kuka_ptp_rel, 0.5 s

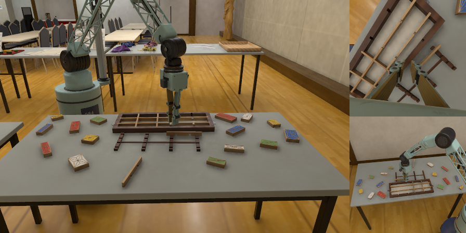R joints -7 40 97 0 43 -70, 824 91 72, -1 0 -100, 97 -23 -1, 22. Torso joints 12. Base. Camera 1622 -699 585, -65 65 -41, 71 71 0

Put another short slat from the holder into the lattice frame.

PTP_REL {A1 0.53, A2 4.44, A3 -8.92, A4 -0.07, A5 4.60, A6 27.42}
